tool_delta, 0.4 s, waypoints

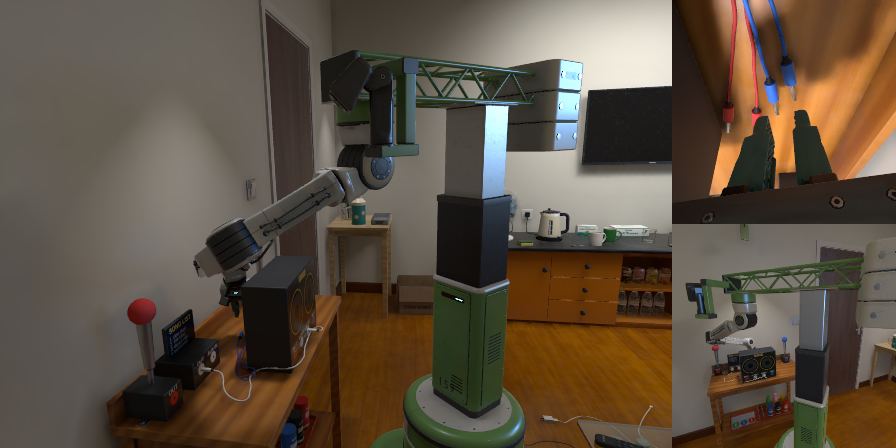R -321 525 1203, -1 93 37, -100 0 -3, 21. Base. Camera 1376, -1 20 98, 100 3 0

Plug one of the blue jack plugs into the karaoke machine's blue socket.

R489486521500500501500 B500500500
